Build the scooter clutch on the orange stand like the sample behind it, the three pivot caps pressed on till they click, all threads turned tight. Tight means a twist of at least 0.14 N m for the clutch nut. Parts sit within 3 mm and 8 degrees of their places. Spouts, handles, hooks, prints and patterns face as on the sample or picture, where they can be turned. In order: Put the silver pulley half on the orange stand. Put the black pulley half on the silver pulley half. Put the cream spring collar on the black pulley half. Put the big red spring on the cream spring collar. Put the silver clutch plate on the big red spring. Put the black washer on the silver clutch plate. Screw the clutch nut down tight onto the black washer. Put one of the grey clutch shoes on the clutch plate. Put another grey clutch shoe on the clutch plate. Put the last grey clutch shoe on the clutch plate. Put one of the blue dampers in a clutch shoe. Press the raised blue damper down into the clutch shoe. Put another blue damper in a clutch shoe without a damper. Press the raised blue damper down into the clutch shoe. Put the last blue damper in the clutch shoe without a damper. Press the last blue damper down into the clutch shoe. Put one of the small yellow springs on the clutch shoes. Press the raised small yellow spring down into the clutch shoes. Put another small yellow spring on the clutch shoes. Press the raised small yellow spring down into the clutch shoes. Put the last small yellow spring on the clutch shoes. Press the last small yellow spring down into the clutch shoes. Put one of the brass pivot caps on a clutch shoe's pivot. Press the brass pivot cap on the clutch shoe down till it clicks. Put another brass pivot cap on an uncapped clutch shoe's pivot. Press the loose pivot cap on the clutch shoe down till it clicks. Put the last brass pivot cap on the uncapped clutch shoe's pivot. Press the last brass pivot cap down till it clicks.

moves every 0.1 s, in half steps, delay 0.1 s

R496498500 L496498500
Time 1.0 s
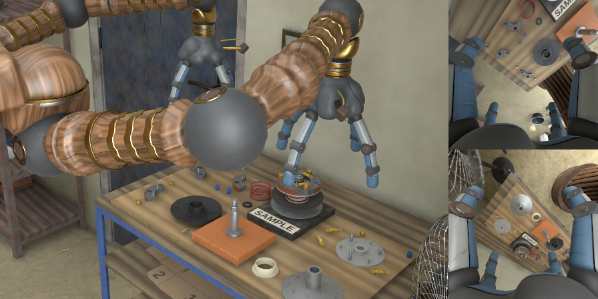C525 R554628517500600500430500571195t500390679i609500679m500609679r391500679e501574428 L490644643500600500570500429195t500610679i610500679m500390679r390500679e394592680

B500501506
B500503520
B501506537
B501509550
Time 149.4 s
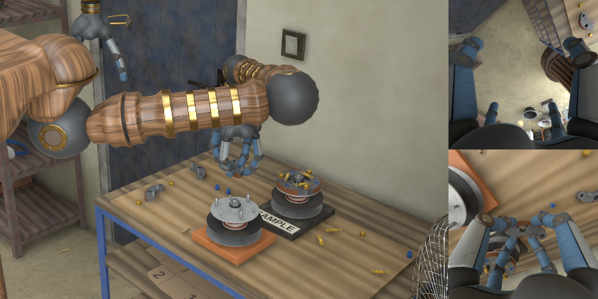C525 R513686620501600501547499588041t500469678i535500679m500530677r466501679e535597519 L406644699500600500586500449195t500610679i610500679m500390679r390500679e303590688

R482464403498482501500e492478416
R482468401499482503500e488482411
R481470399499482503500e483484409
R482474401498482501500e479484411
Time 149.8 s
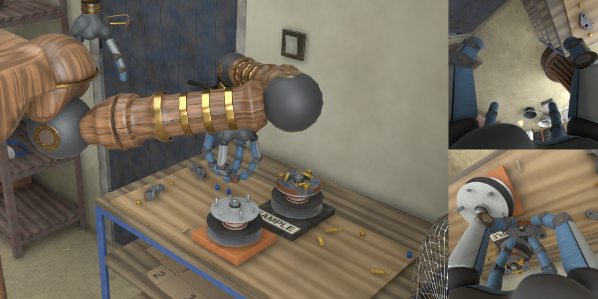C525 R510679599500600501535499594041t500469678i535500679m500530677r466501679e532591498 L406644699500600500586500449195t500610679i610500679m500390679r390500679e303590688

R481480399498482501500e474490409
R482488401498482501500e471494406
R484502411498484501500e472502419
R485512428498488501500e477510436
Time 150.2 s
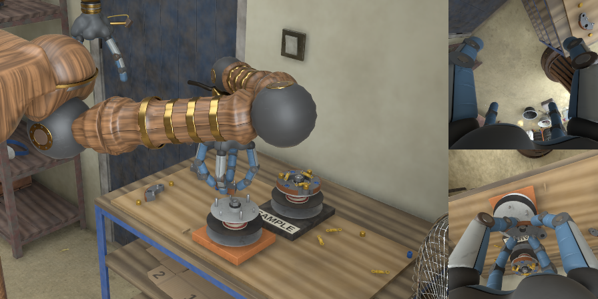C525 R506678578501600501522499598041t500469678i535500679m500530677r466501679e525590476 L406644699500600500586500449195t500610679i610500679m500390679r390500679e303590688

R489520455499492503500t500507497i486498495m504500500e486514462
R495524478498496501500
R497514493
hold
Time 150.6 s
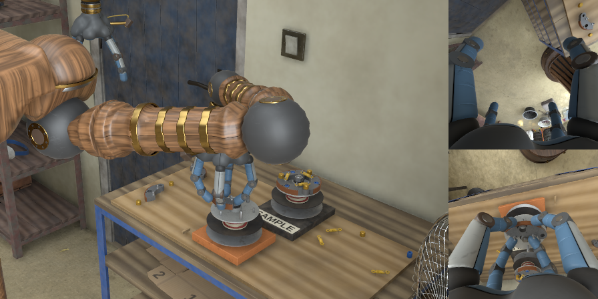C525 R505682571500600500518500598041t500469678i535500679m500530677r466501679e523592470 L406644699500600500586500449195t500610679i610500679m500390679r390500679e303590688

R497496497500500500500
R497496497
hold
hold
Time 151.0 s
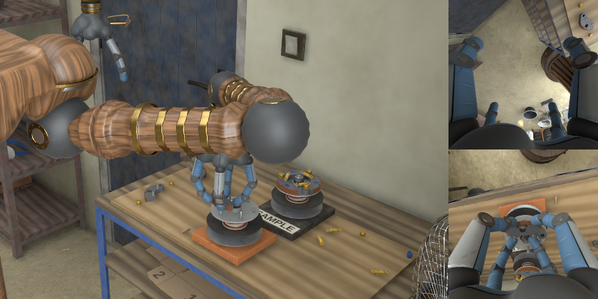C525 R505682571500600500518500598041t500469678i535500679m500530677r466501679e522592470 L406644699500600500586500449195t500610679i610500679m500390679r390500679e303590688

R497498499501500502500
R497500499503500503500
R497504499503502503500
R497508499
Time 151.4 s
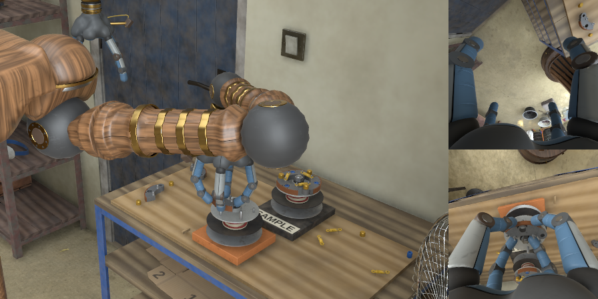C525 R505683571498600502518499598041t500469678i535500679m500530677r466501679e522594468 L406644699500600500586500449195t500610679i610500679m500390679r390500679e303590688

R497510499
R497508499
R496504500
R496500500
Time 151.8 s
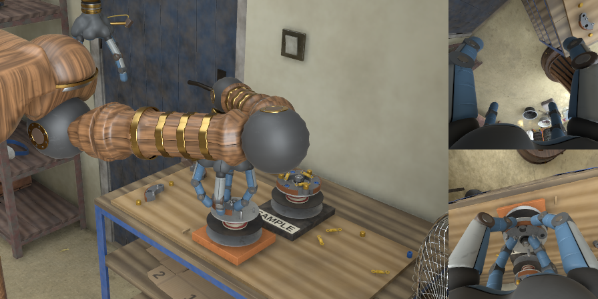C525 R505686571498600502519499598041t500469678i535500679m500530677r466501679e522596468 L406644699500600500586500449195t500610679i610500679m500390679r390500679e303590688

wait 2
R497498499
R497500499498500501500t500506497i485498493m503500500
R498502501496500500500
R498504501495500498500
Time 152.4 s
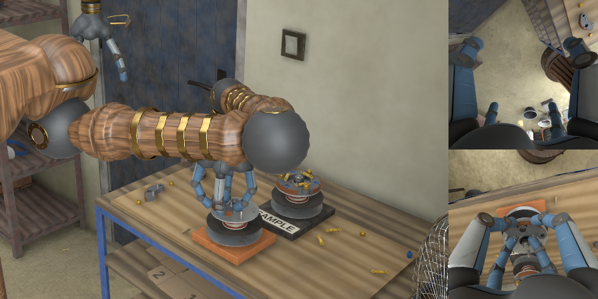C525 R505686571498600501519499598042t500469678i535500679m500530677r466501679e523596469 L406644699500600500586500449195t500610679i610500679m500390679r390500679e303590688

R496504502495500498500
R496502500495500498500
R497500499
R497500499497500499500
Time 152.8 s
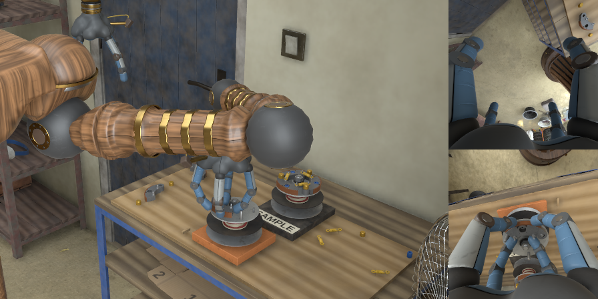C525 R505688571499600496519504598042t500469678i535499679m500530677r466501679e525595473 L406644699500600500586500449195t500610679i610500679m500390679r390500679e303590688

hold
hold
R497498499t500505498i489499496m502500500r509496497
Rt500502500i496500499m501500500r503498499
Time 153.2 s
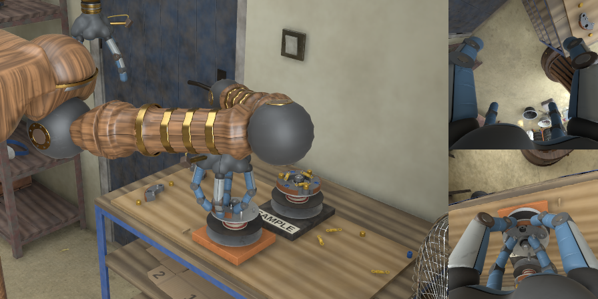C525 R505688571499600495519505598042t500469678i535499679m500530677r466501679e525595474 L406644699500600500586500449195t500610679i610500679m500390679r390500679e303590688

Rt500499500i501500500m500501500r499500500
Rt500499500i501500500m500502500r499500500
Rt500498499i501500499m500503500r498499500
Rt500498500i502500500m501503500r497499500
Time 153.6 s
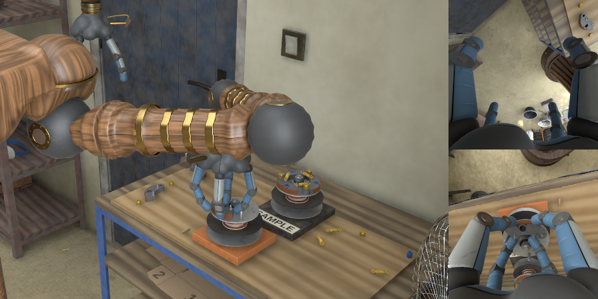C525 R505688571499600496519505598045t500467678i537499679m499531677r465502679e525595474 L406644699500600500586500449195t500610679i610500679m500390679r390500679e303590688

Rt500497500i502500500
Ri501500500r497499500
Rm500501500r497499500
hold
Rr497498500
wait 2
R497484503500498500500
